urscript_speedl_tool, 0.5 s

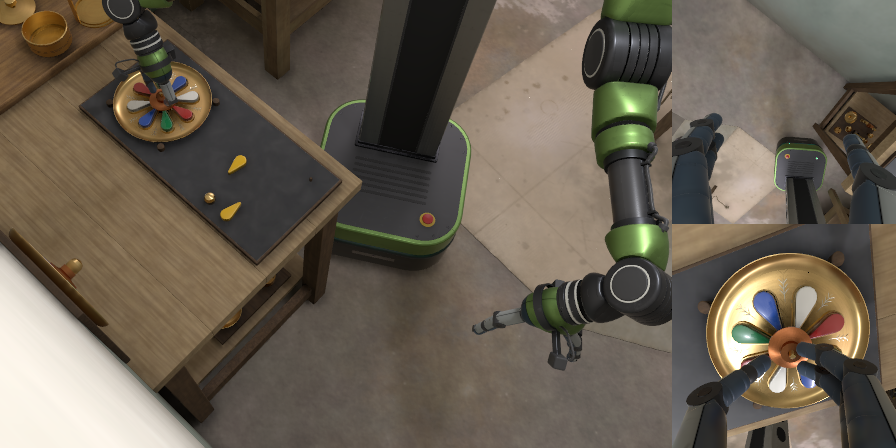R -302 1194 844, -3 100 4, -58 -5 81, 27, tips 0 -23 144, 12 22 146, -12 21 146. L 367 972 252, -2 100 -8, -98 0 21, 126, tips 0 75 145, 12 -74 147, -12 -74 147. Base. Camera 1264, 6 91 41, 100 -7 0

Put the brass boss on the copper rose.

speedl(in_tool([0.046, -0.261, -0.058, -0.04, 0.68, -0.50]), a=5) # right
rq_move(191) # right
set_thumb([0.000, 0.000, 0.000]) # right
set_index([0.000, 0.002, 0.002]) # right
set_middle([0.000, 0.003, 0.002]) # right
speedl(in_tool([0.000, -0.001, 0.000, 0.00, 0.00, 0.00]), a=5) # left
rq_move(0) # left
set_thumb([0.000, 0.000, 0.000]) # left
set_index([0.000, 0.000, 0.000]) # left
set_middle([0.000, 0.000, 0.000]) # left
set_base([0.000, 0.000, 0.000])
